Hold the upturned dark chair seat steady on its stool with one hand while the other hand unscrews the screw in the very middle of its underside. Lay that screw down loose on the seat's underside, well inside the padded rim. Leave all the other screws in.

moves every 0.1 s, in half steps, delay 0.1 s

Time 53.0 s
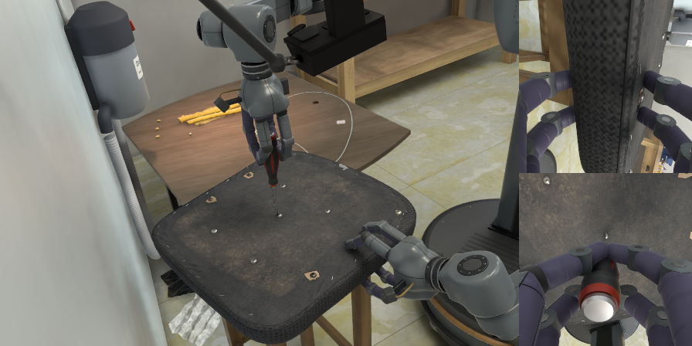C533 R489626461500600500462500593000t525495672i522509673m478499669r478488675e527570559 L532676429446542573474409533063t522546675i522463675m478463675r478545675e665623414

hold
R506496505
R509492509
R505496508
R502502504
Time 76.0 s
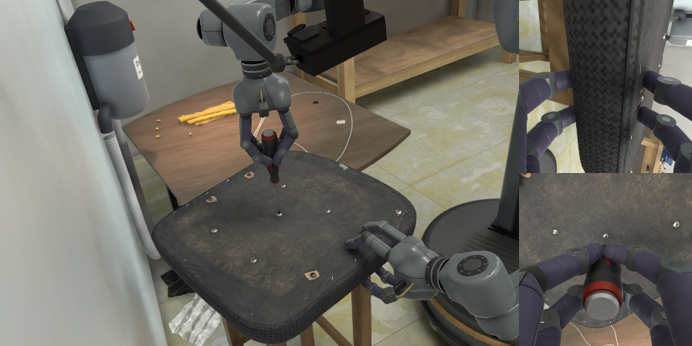C533 R489626462500600500400500504000t523489675i522508674m478507673r478491674e527569560 L532676429446542573474409533063t522546675i522463675m478463675r478545675e665623414

R500500500500600502500 Li502543483m502543482r502452485
R500500500500598502500 Li502543483m502543482r502452485
R500500500500598500500 Li502543483m502543482r502452485
R500498500500600500500 Li502543483m502543482r502452485
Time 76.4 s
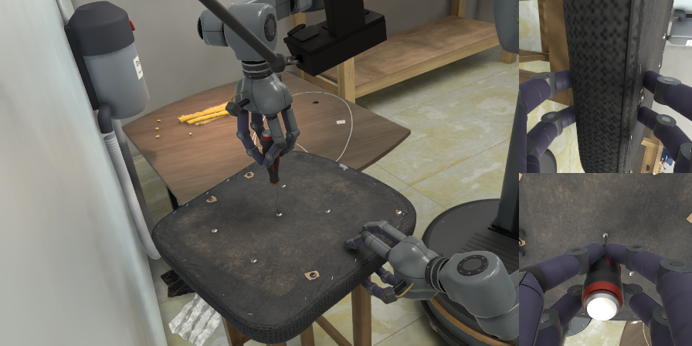C533 R489626462500600500430500571000t523489675i522508674m478507673r478491674e527569560 L532676429446542573474409533063t522546675i522463675m478463675r478545675e665623414

R500498500500600500500 Li502543483m502543482r502452485
R500500500500600500500 Li502543483m502543482r502452485
R500500500500600500500t499509496i500485493r500515493 Li502543483m502543482r502452485
R500500500500600500500 Li502543483m502543482r502452485
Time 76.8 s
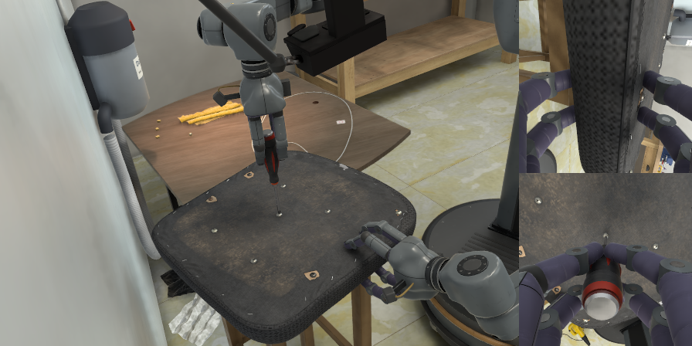C533 R489626462500600500508500600000t523489675i522508674m478507673r478491674e527570560 L532676429446542573474409533063t522546675i522463675m478463675r478545675e665623414

R502498500500600500500 Li502543483m502543482r502452485
R502498500500598500500 Li502543483m502543482r502452485
R500500500500598500500 Li502543483m502543482r502452485
R500500500500600498500 Li502543483m502543482r502452485
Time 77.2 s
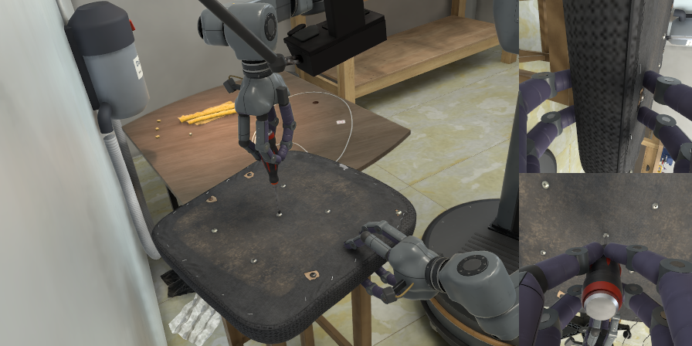C533 R489626462500600500567500574000t523489675i522508674m478507673r478491674e527571560 L532676429446542573474409533063t522546675i522463675m478463675r478545675e665623414

R500498500500600498500e500498500 Li502543483m502543482r502452485
R500500500500600500500 Li502543483m502543482r502452485
R500500500500600500500 Li502543483m502543482r502452485
R500498498500600500500 Li502543483m502543482r502452486
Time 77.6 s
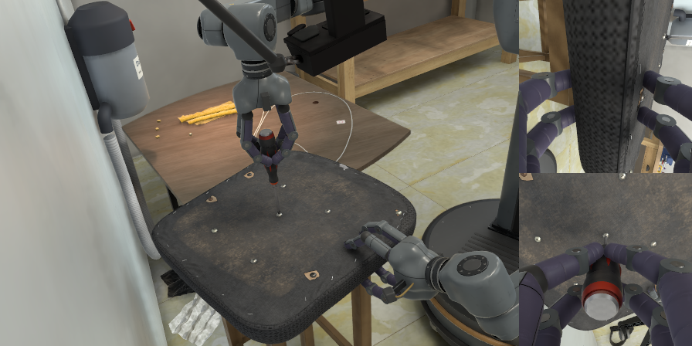C533 R489626462500600500600500507000t523489675i522508674m478507673r478491674e527571560 L532676429446542573474409533063t522546675i522463675m478463675r478545675e665623414

R500498498500600500500 Li502543483m502543482r502452486
R500500500500598500500 Li502543483m502543482r502452485
R500500500500598500500 Li502543483m502543482r502452485
R500498500500600500500 Li502543483m502543482r502452485
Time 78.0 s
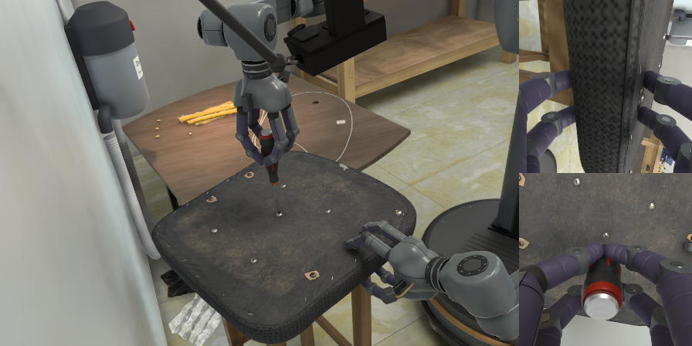C533 R489626462500600500577500436000t523489675i522508674m478507673r478491674e528572560 L532676429446542573474409533063t522546675i522463675m478463675r478545675e665623414

R500498500500600500500 Li502543483m502543482r502452485
R500500500500600500500 Li502543483m502543482r502452485
R500502500498600500500 Li502543483m502543482r502452485
R500502500500586500500 Li502543483m502543482r502452485
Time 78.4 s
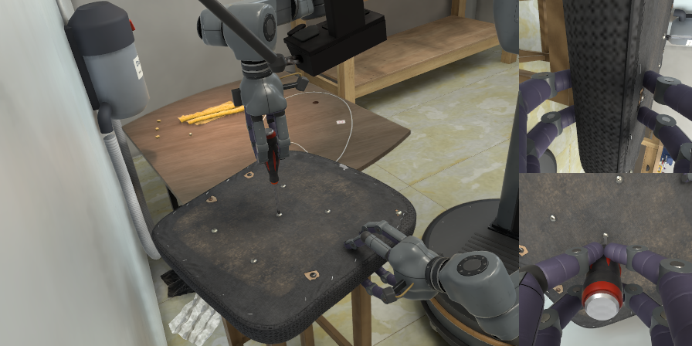C533 R489626462500600500512500401000t523489675i522508674m478507673r478491674e528573559 L532676429446542573474409533063t522546675i522463675m478463675r478545675e665623414

R500502502500516500500 Li502543483m502543482r502452485
R500504500500440500500 Lt499469492i502543483m502543482r502452486
R500504500500406500500e500492504 Li502543483m502543482r502452485
R500504500500400500500 Li502543483m502543482r502452485
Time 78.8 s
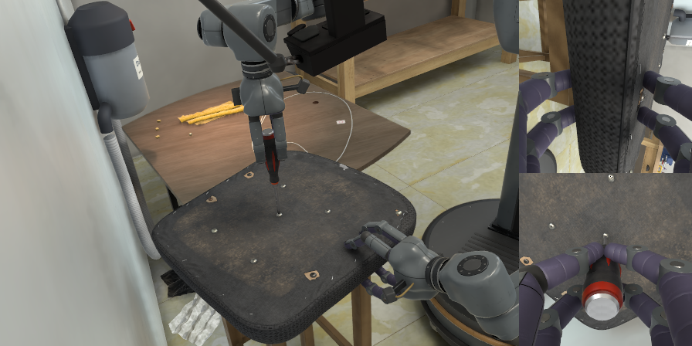C533 R489626462500600500516500401000t523490675i522508674m478507673r478491674e528574559 L532676429446542573474409533063t522546675i522463675m478463675r478545675e665623414

R500504500500398500500 Li502543483m502543482r502452485
R500502500500398500500 Li502543483m502543482r502452486
R500502500500398500500 Li502543483m502543482r502452486
R500504500498400500500 Li502543483m502543482r502452485
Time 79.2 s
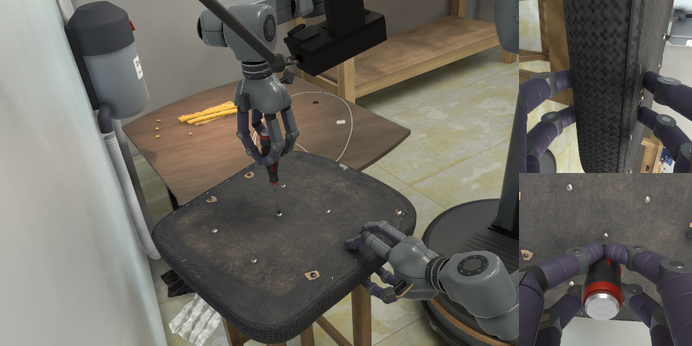C533 R489626462500600500580500440000t523490675i522508674m478507673r478491674e528572559 L532676429446542573474409533063t522546675i522463675m478463675r478545675e665623414

R500502500498400500500 Li502543483m502543482r502452485
R500502500500400500500 Li502543483m502543482r502452485
R500504498500400500500i499484492m499487494r499515493 Li502543483m502543482r502452486
R500504498500400500500 Li502543483m502543482r502452486
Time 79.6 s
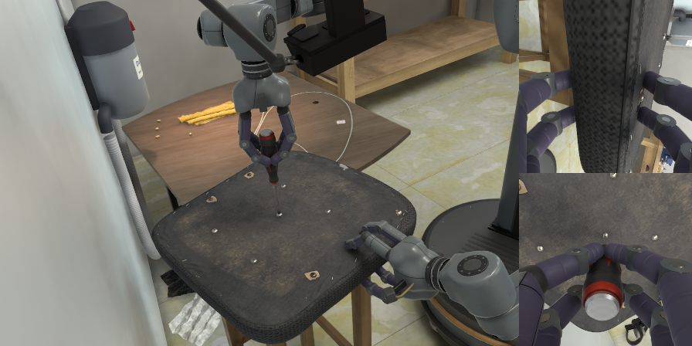C533 R489626462500600500599500512000t523490675i522508674m478507673r478491674e528572560 L532676429446542573474409533063t522546675i522463675m478463675r478545675e665623414

R500502500500400500500 Li502543483m502543482r502452485
R500502500500400500500 Li502543483m502543482r502452485
R500502500500400500500 Li502543483m502543482r502452486
R500502500500400500500 Li502543483m502543482r502452486
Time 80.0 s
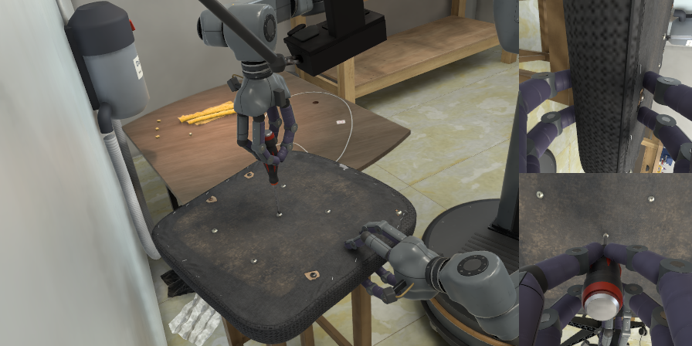C533 R489626462500600500564500577000t523490675i522508674m478507673r478491674e527571560 L532676429446542573474409533063t522546675i522463675m478463675r478545675e665623414

R500502502500400500500 Li502543483m502543482r502452486
R500502502500402500500 Li502543483m502543482r502452485
R500502500500402500500e500492504 Li502543483m502543482r502452485
R500502500500400500500 Li502543483m502543482r502452486
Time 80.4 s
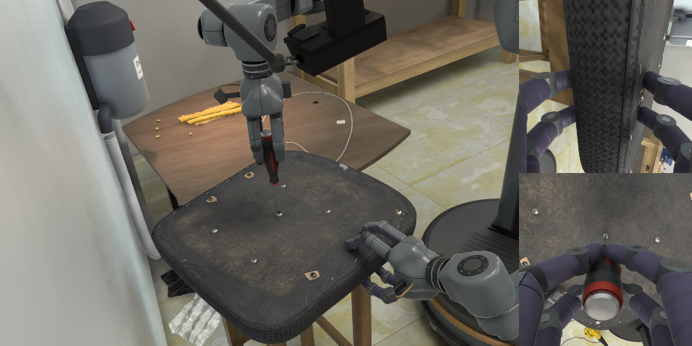C533 R489626462500600500494500600000t523490675i522508674m478507673r478491674e527570560 L532676429446542573474409533063t522546675i522463675m478463675r478545675e665623414

R500502500500400500500 Li502543483m502543482r502452486
R500502500500400500500 Li502543483m502543482r502452486
R500502500500400500500 Li502543483m502543482r502452486
R498502502500400500500 Li502543483m502543482r502452486
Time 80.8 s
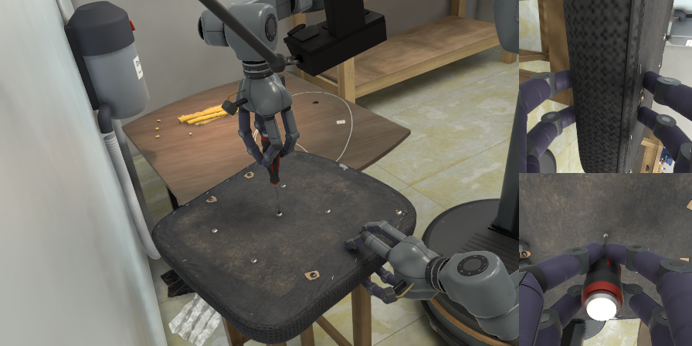C533 R489626462500600500427500568000t523490675i522508674m478507673r478491674e527569560 L532676429446542573474409533063t522546675i522463675m478463675r478545675e665623414

R498502502500400500500 Li502543483m502543482r502452486
R498502500500402500500 Li502543483m502543482r502452485
R500502500500402500500 Li502543483m502543482r502452486
R500502500500400500500 Li502543483m502543482r502452486
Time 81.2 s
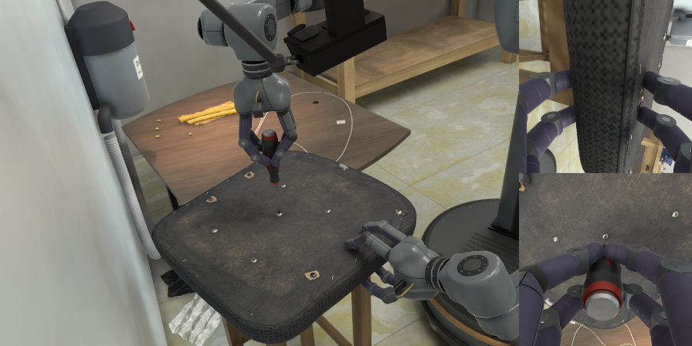C533 R489626462500600499400500499000t523490675i522508674m478507673r478491674e527569560 L532676429446542573474409533063t522546675i522463675m478463675r478545675e665623414

R500502500502400500500 Li502543483m502543482r502452486
R498504500502400500500 Li502543483m502543482r502452486
R500504500500414500500 Li502543483m502543482r502452486
R500502502500452500500 Li502543483m502543482r502452486
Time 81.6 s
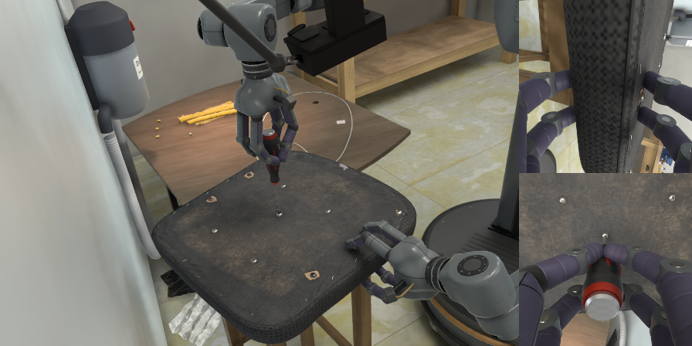C533 R489626462500600500427500431000t523490675i522508674m478507673r478491674e527568560 L532676429446542573474409533063t522546675i522463675m478463675r478545675e665623414

R500504502500484500500 Li502543483m502543482r502452486
Li502543483m502543482r502452486
Li502543483m502543482r502452486
R498502500 Li502543483m502543482r502452486
R498500500 Li502543483m502543482r502452486
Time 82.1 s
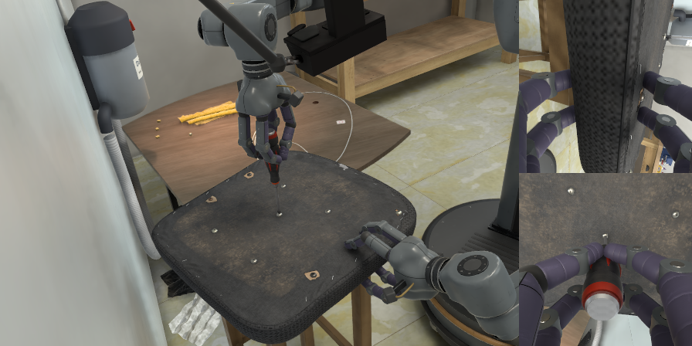C533 R489626462500600500438500422000t523490675i522508674m478507673r478491674e527568560 L532676429446542573474409533063t522546675i522463675m478463675r478545675e665623414

R500498500500514500500 Li502543483m502543482r502452486
R500496500500552500500 Li502543483m502543482r502452486
R500498500500584500500e500494502 Li502543483m502543482r502452486
R500498500500598500500 Li502543483m502543482r502452486
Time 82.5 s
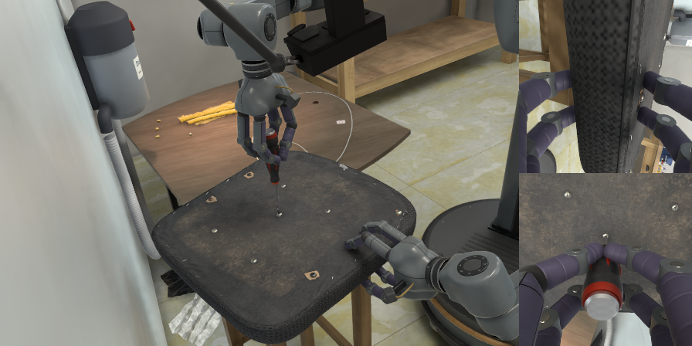C533 R489625462500600500425500434000t523490675i522508674m478507673r478491674e527568560 L532676429446542573474409533063t522546675i522463675m478463675r478545675e665623414

R500498500500600500500 Li502543483m502543482r502452486
R500498500500600500500 Li502543483m501543482r502452486
R500498500500600500500 Li501543483m501543482r502452486
R500498500500600500500 Li501543483m501543482r502452486
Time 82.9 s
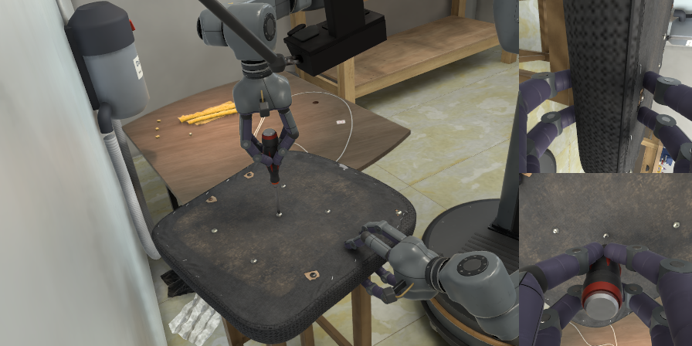C533 R489625462500600500400500503000t523490675i522508674m478507673r478491674e527568560 L532676429446542573474409533063t522546675i522463675m478463675r478545675e665623414

R500500500500600502500 Li501543483m501543482r501452486
R500500500500598502500 Li501543483m501543482r501452486
R500500500500598500500 Li501543483m501543482r501452486
R500498500500600500500 Li501543483m501543482r501452486
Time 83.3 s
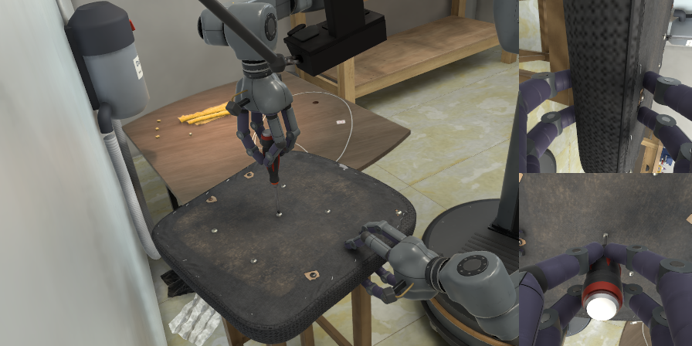C533 R489626462500600500429500571000t523490675i522508674m478507673r478491674e527569560 L532676429446542573474409533063t522546675i522463675m478463675r478545675e665623414

R500498500500600500500 Li501543483m501543482r501452486
R500500500500600500500 Li501543483m501543482r501452486
R500500500500600500500 Li501543483m501543482r501452486
R500500500500600500500 Li501543483m501543482r501452486
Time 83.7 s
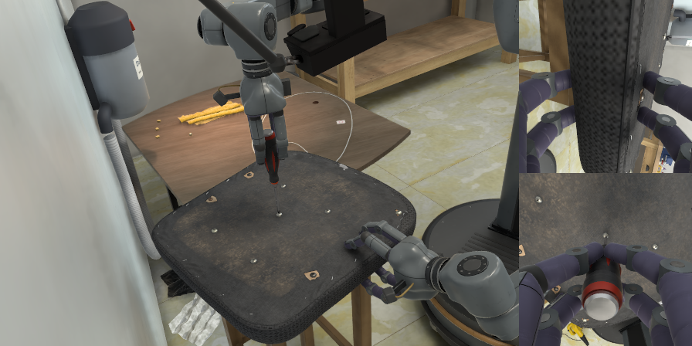C533 R489625462500600500498500600000t523490675i522508674m478507673r478491674e527570560 L532676429446542573474409533063t522546675i522463675m478463675r478545675e665623414

R502498500500598500500 Li501543483m501543482r501452486
R502498500500598500500 Li501543483m501543482r501452486
R500498500500600500500e498496496 Li501543483m501543482r501452486
R500500500500600498500 Li501543483m501543482r501452486
